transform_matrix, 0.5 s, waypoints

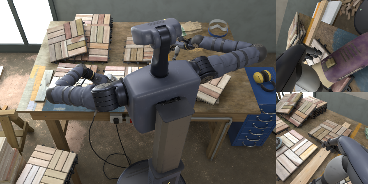R 450 -271 293, 2 50 -87, 100 -5 0, 94, tips 15 -8 124, 21 101 125, 4 101 125, -12 102 122, -28 101 104. L 513 143 94, 28 -24 -93, 63 77 0, 96, tips 16 14 122, 21 -102 125, 4 -104 125, -12 -104 122, -27 -102 104. Base. Camera -649 366 1380, 62 -24 -75, -36 -93 1
right matrix: 0.047 0.999 0.024 0.450 0.866 -0.052 0.498 -0.271 0.498 -0.003 -0.867 0.293; gripper: 0.094; thumb: 0.015 -0.008 0.124; index: 0.021 0.101 0.125; middle: 0.004 0.101 0.125; ring: -0.012 0.102 0.122; little: -0.028 0.101 0.104
left matrix: -0.720 0.634 0.282 0.513 0.588 0.774 -0.235 0.143 -0.367 -0.003 -0.930 0.094; gripper: 0.096; thumb: 0.016 0.014 0.122; index: 0.021 -0.102 0.125; middle: 0.004 -0.104 0.125; ring: -0.012 -0.104 0.122; little: -0.027 -0.102 0.104
base: 0.000 0.000 0.000

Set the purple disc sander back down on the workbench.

right matrix: 0.047 0.999 0.024 0.449 0.866 -0.053 0.498 -0.271 0.498 -0.002 -0.867 0.292; ring: -0.012 0.102 0.121; little: -0.027 0.101 0.104
left matrix: -0.721 0.634 0.280 0.498 0.587 0.773 -0.241 0.159 -0.370 -0.009 -0.929 0.214; thumb: 0.015 0.011 0.123; index: 0.021 -0.104 0.125; little: -0.027 -0.104 0.102
base: 0.000 0.000 -0.001
